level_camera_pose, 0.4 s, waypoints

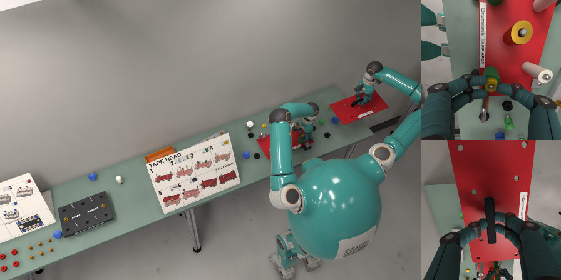R 725 1576 1273, 0 100 0, 38 0 -93, 9, tips 0 -13 144, 12 12 146, -12 13 146. L 428 1699 1135, -1 100 1, -38 -1 92, 13, tips 0 17 129, 12 -14 131, -12 -12 131. Base. Camera 2639, -3 83 55, 100 4 0
R681894568500600500538500407009t500500500i500500500m500500500 L607925534499600501462499592013t500500500i500500500m500500500 B500500500

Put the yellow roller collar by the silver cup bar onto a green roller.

R681893568500600500538500407000t500537475i500466479m500466479 L607922534499600501462499592023t500506500i500494500m500493500
